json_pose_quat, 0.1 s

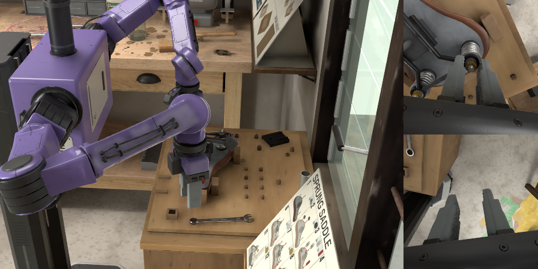R 409 -350 1038, 0 0 -100, 42 -91 0, 34. L 362 126 925, 0 0 -100, -72 70 0, 20. Base. Camera 490 -1301 1793, -5 85 -53, 100 6 1
{"right": {"position": [0.409, -0.350, 1.038], "rotation": [0.000, -0.977, -0.215, -0.002], "gripper": 0.034}, "left": {"position": [0.362, 0.126, 0.925], "rotation": [0.001, -0.390, 0.921, 0.001], "gripper": 0.020}, "base": [0.000, 0.000, 0.000]}

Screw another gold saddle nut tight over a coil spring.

{"left": {"position": [0.362, 0.126, 0.926], "rotation": [0.000, -0.684, 0.729, 0.002]}}
